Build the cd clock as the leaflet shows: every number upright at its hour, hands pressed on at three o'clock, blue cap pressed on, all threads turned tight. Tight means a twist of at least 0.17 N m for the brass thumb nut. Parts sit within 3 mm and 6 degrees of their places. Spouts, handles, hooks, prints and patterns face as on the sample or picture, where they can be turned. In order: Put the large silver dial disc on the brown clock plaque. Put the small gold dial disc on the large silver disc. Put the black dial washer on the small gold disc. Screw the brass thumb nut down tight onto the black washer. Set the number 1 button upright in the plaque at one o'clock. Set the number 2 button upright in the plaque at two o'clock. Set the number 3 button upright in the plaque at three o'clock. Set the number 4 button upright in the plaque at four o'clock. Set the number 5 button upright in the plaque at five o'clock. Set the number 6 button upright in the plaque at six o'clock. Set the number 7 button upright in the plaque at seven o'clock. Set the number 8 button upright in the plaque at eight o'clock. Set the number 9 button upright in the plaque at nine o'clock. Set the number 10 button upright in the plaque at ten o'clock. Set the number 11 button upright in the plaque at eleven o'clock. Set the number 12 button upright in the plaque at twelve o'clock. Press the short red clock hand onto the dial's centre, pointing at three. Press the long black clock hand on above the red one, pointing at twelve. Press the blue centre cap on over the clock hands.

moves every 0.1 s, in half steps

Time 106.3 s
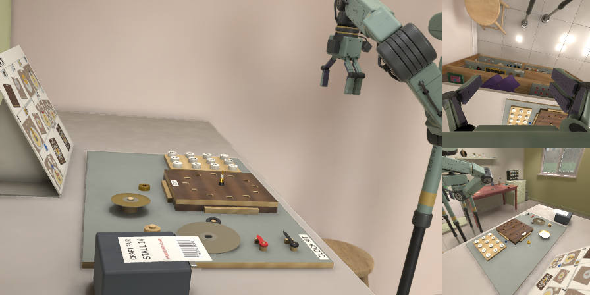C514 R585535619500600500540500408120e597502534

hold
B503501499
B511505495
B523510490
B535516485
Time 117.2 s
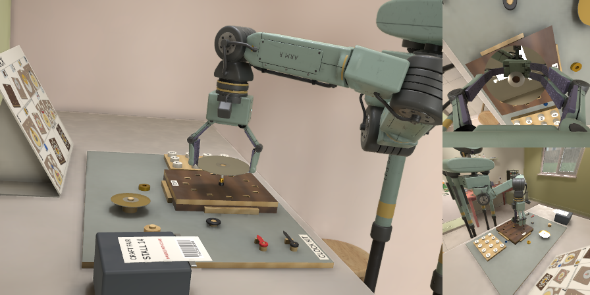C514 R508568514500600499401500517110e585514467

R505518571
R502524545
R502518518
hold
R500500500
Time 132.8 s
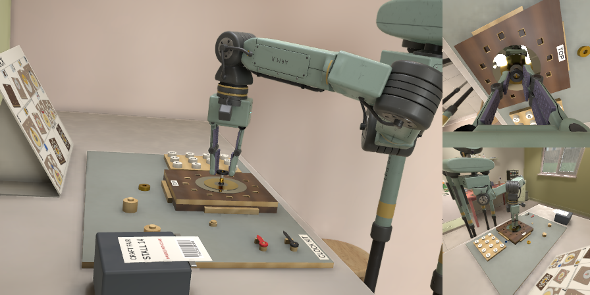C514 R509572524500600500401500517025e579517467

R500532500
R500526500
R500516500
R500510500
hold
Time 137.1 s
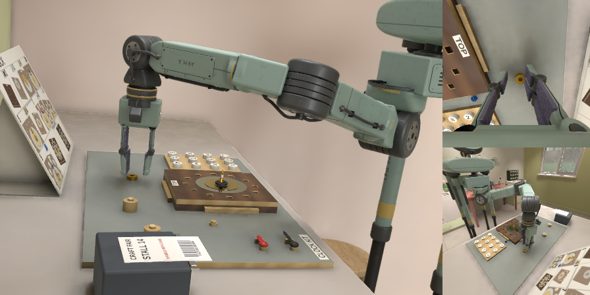C514 R461578533500600500400500500033e540522489

R485506526
hold
hold
hold
R502508500
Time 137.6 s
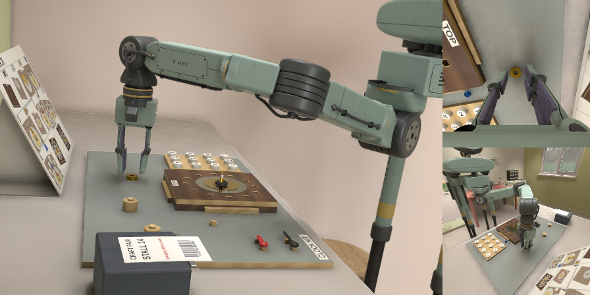C514 R459579536500600500400500500033e537522491

R502516498
R502518498
R500514498
R500508500
R500504500
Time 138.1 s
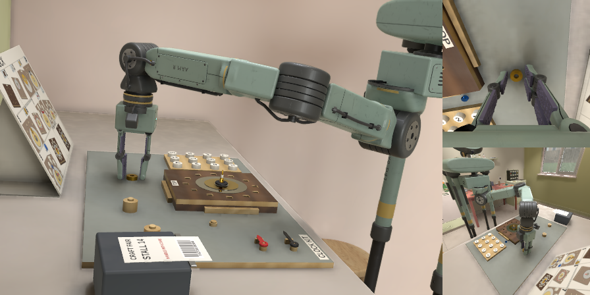C514 R460582536500600500400500500033e538524490

hold
R500500500500500500467
hold
hold
hold
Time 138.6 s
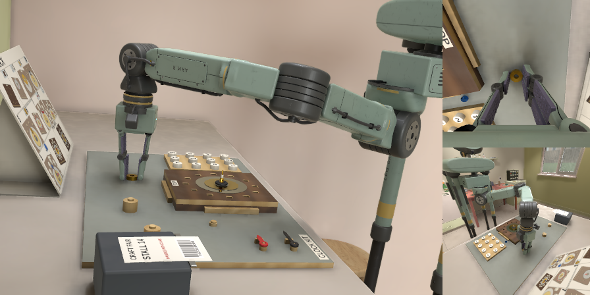C514 R460583536500600500400500500024e538524490

hold
hold
hold
hold
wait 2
R500488500
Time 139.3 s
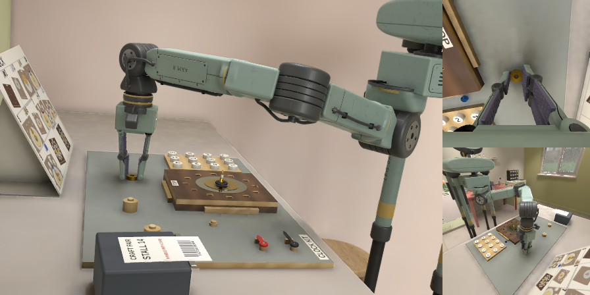C514 R460583536500600500400500500023e538524490

R502474500500498500500
R506454501500492500500
R515440496500486500500
R542430489500478500500
R573428483500472500500e559458465
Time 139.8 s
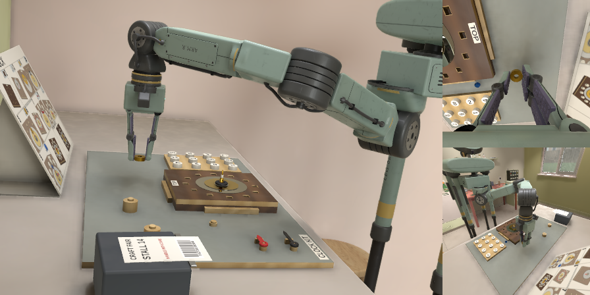C514 R465569535500600500401500488023e541517489

R604446475500470500500e581462448
R619468471500470498500e596470442
R623486471500470498500e601474446
R625496471500470496500e607480451
R616504472500470496500e604486459
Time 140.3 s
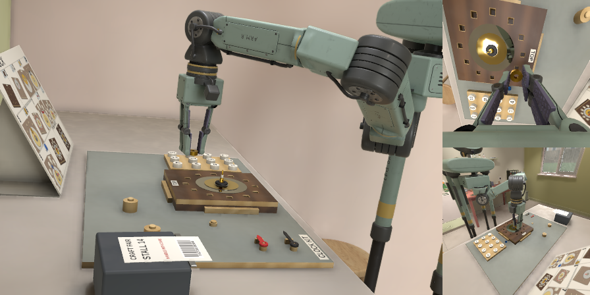C514 R495563528499600500407499463023e566509476

R604508475500470496500e593492467
R577516483500474498500e571496477
R548522490500480498500
R523520495500488498500
hold
